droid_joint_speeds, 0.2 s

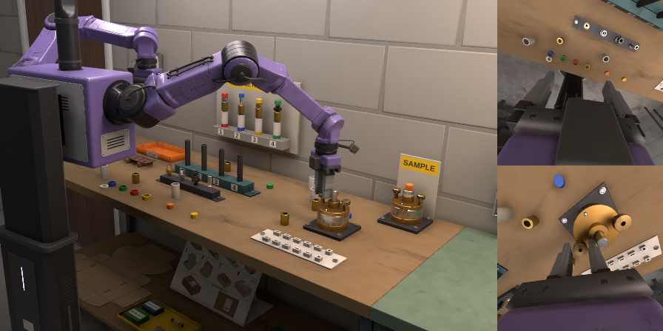R joints 149 55 -20 77 -20 -63 -157, 416 -636 109, 0 0 -100, -56 -83 0, 32. L joints 129 21 78 110 95 98 -127, 359 -4 307, 0 0 -100, 0 -100 0, 94. Torso joints 779. Base. Camera -957 -1215 646, 81 50 -30, 53 -85 2

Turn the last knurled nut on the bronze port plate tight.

[-0.05, -0.01, 0.04, -0.02, 0.00, -0.03, -0.06, 1.00, 0.00, 0.00, 0.00, 0.00, 0.00, 0.00, 0.00, 0.00, 0.000, 0.000, 0.000, 0.00]
